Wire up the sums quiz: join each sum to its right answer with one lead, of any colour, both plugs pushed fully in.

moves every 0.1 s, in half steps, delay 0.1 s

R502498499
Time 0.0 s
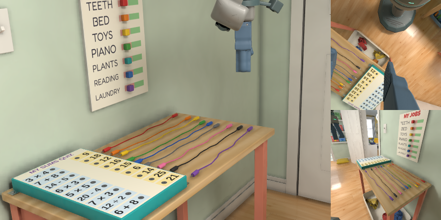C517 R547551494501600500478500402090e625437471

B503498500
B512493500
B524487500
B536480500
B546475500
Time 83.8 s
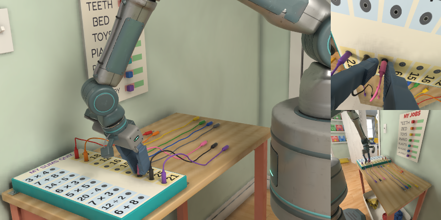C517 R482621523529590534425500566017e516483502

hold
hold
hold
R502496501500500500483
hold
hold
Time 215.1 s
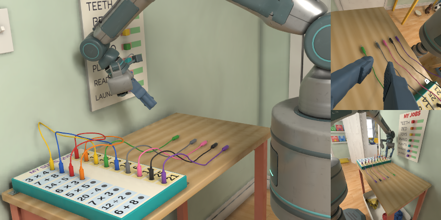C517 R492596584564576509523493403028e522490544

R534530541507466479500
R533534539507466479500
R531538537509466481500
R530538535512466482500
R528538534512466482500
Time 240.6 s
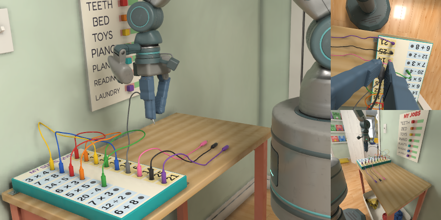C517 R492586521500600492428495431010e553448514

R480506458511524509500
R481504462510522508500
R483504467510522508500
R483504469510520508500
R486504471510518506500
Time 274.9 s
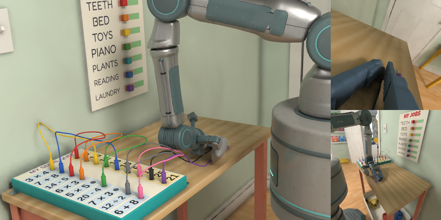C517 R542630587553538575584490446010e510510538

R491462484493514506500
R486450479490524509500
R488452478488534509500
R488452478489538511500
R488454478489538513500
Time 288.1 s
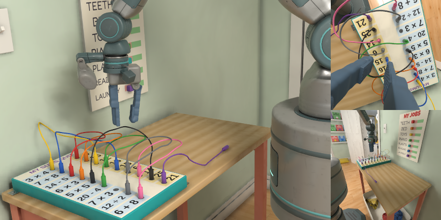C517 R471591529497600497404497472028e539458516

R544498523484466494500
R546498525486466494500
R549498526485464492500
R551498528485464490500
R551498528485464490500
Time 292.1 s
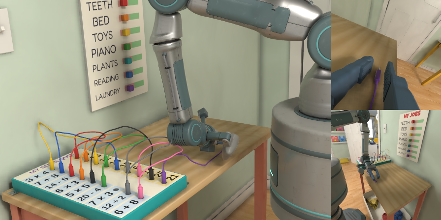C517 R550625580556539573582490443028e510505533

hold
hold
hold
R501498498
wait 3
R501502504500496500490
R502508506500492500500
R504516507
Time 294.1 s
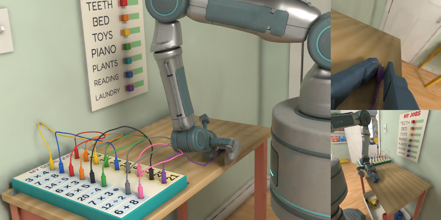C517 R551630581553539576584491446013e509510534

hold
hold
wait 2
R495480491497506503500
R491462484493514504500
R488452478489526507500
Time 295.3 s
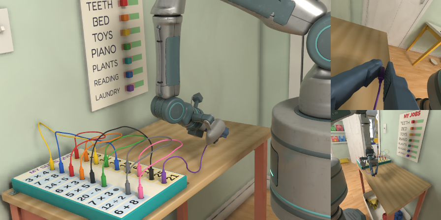C517 R547616575568552551564491424010e518490535

R489454476492536515500
R487456476494536514500
R487456476494538514500
R487456475494538516500
R487454475494536516500
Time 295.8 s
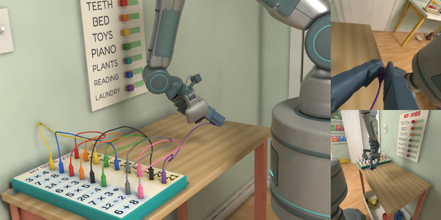C517 R543604568573566520534492406010e530474538

R484456473496536516500
R482458472496536516500
R479460468498536517500
R477462467498536517500
R472464466498538517500
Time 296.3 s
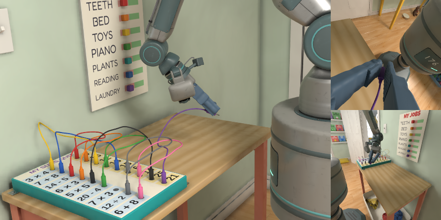C517 R538595562566575499507492401010e539465538

R469468463500538516500
R467472461502536516500
R466476459503536518500
R464478460503536518500
R462482459505536517500
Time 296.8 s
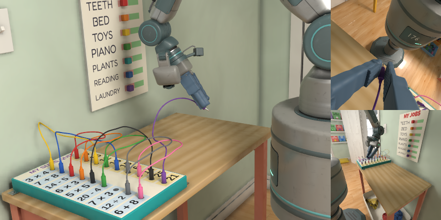C517 R529588552550584481476492403010e547458536

R460486459506536515500
R459488457506538515500
R457490458507538517500
R458492460509536516500
R458494460510536514500
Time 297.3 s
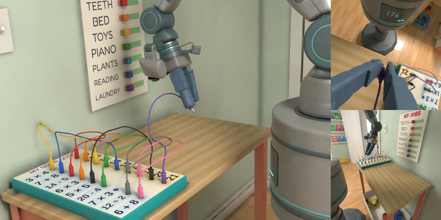C517 R518585542530591473447493416010e552452531

R458494460510536514500
R456494460512536513500
R456496460512536513500
R456498460513536511500
R457498462513536511500
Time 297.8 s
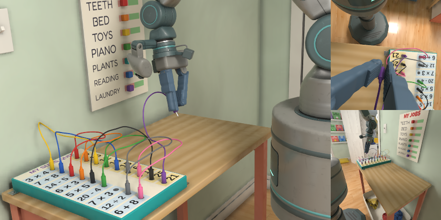C517 R507584532512596476423493436010e556448524

R457498464513536511500
R459500465513536509500
R460502467515534508500
R461504469514532506500
R465504470514530505500
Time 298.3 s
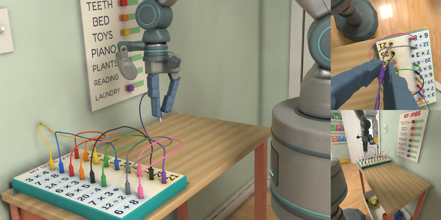C517 R496585523498599487408494462010e556447517

R468504475511528503500
R471502477511526503500
R473502478511524503500
R473504478511524503500
R474504480511524503500
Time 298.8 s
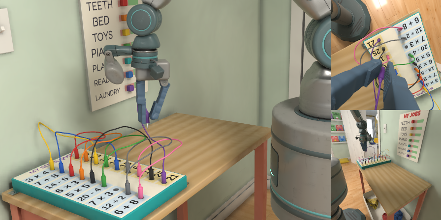C517 R487586517494600499401494484010e553448510

R474504480511524501500
R473504478513524501500
R471504479512526499500
R471506479512528499500
R469506477514528498500
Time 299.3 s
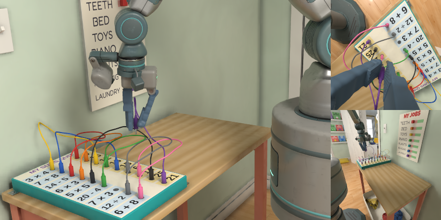C517 R480588511495599511400494506010e547451504

R468510473516530498500
R465514472516534498500
R466520474515536496500
R469524477515536494500
R474530480515536494500
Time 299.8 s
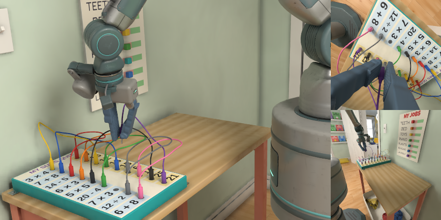C517 R471593504504597525406495534010e536459497

R479538483515536494500
R484550488514536492500
R490560492512532492500
R495568495509522494500
R497568497503510497500
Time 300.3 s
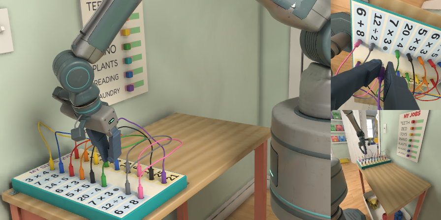C517 R466606501519592534420495560010e522476490

R499556498
R502538499
R502518501501500502500
hold
hold
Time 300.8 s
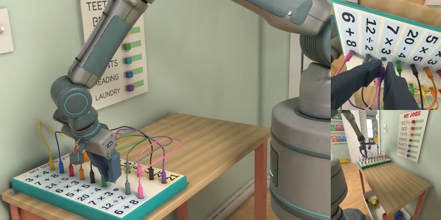C517 R466617500521592534422495562010e515486489

hold
hold
hold
R503496503
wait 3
R502510499498500499500
R502520499495500497500
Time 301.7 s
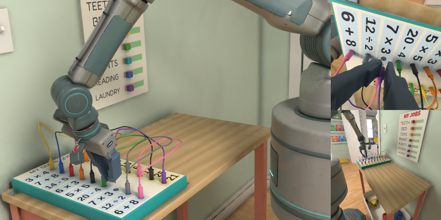C517 R466617501521592534422495562010e515486489

R502522501
R501512502
R502510501
R502512499500500500500
hold
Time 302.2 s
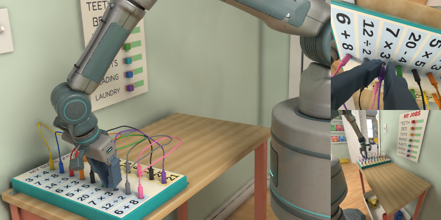C517 R466622500522592532422497562010e513490489

hold
hold
R501506502
R501512502
R501512502
hold
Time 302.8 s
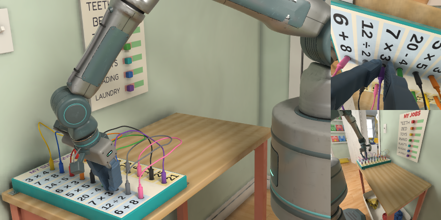C517 R466623500523592533422497562010e512491489

R501502502
R501500502499500502510
R501500502499500502507
hold
hold
R505494503500500500500
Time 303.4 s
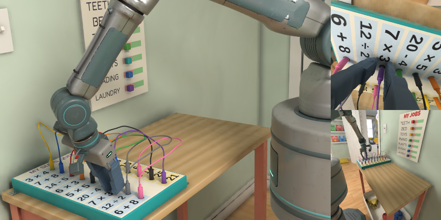C517 R465624501523592532422497562017e512491489

R512488515504500493500
R522480527507500488500
R521482525506500490500
R517488516
hold
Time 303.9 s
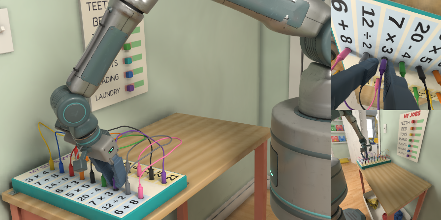C517 R468621504528589535422500562017e513490491

hold
hold
R502498501500500500483
hold
hold
hold
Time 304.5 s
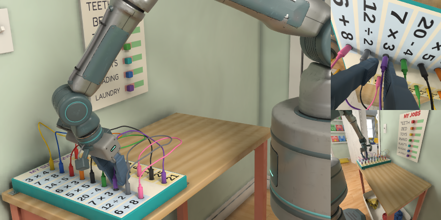C517 R469621505528589536422500562014e513490491

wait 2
R502502499
R502510501
R501518502
R501524502
R501526502
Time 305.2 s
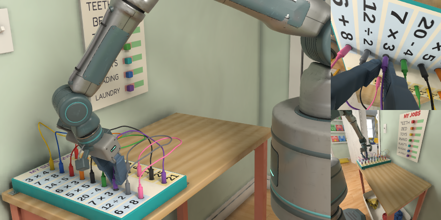C517 R469621505528589535422500562011e512491491

R502524501
hold
hold
R501510502
R501504502500500500510
R501502502501500502507
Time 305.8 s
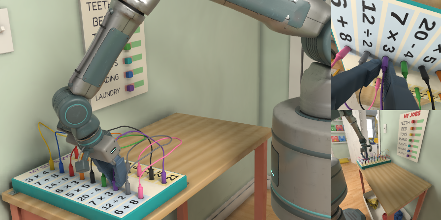C517 R469622505529589535422501562011e512492491

hold
hold
R504490501
R500470500
R496444499
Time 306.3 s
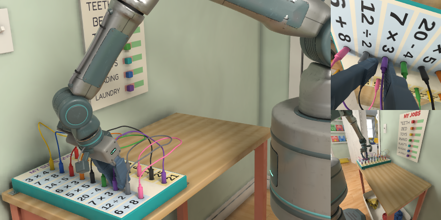C517 R469622505528589535422500562018e512491491

R493412496
R494394493
R490384486
R487386481499500498540
R483402476499500498540
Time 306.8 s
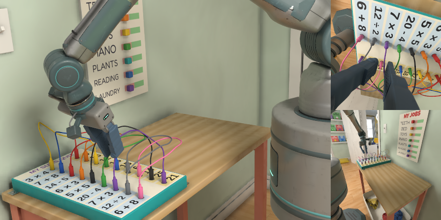C517 R466598503527589535422500562018e519479491

R485422477499500498540
R489444482502500499536
R492460488
R498478492
hold
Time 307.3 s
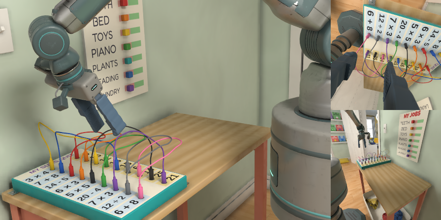C517 R463582498528589536422499562060e524473489

hold
hold
hold
hold
hold
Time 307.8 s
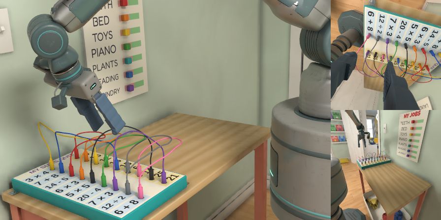C517 R462582497528589536422500562060e524473489

hold
hold
hold
hold
hold
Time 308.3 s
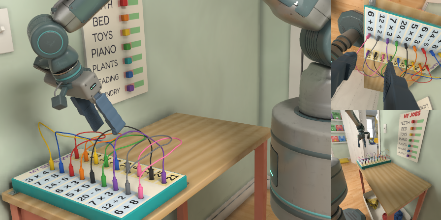C517 R463582497528589536422500562060e524473489

done
